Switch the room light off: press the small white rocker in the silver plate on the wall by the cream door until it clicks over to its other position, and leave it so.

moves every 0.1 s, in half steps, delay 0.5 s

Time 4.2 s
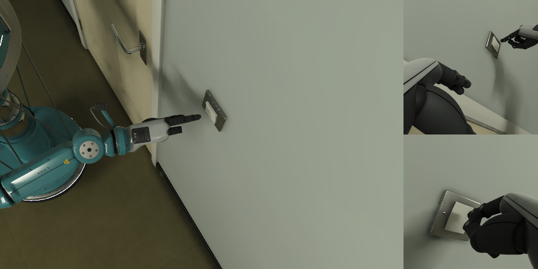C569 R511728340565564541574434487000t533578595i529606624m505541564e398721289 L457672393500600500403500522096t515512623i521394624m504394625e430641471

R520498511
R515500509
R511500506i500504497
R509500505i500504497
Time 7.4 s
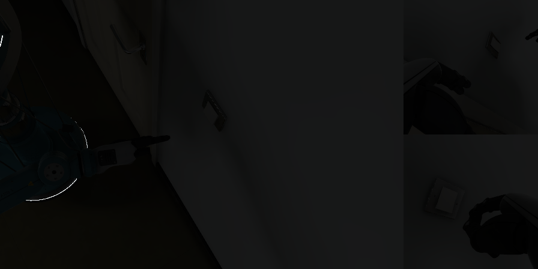C569 R493735329565564541574434487000t533578595i529610622m505541564e380725278 L457672393500600500403500522096t515512623i521394624m504394625e430641471

hold
hold
hold
hold
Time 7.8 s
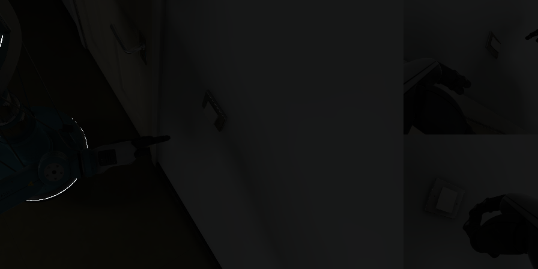C569 R493735329565564541574434487000t533578595i529610622m505541564e380725278 L457673393500600500403500522096t515512623i521394624m504394625e430641471

done
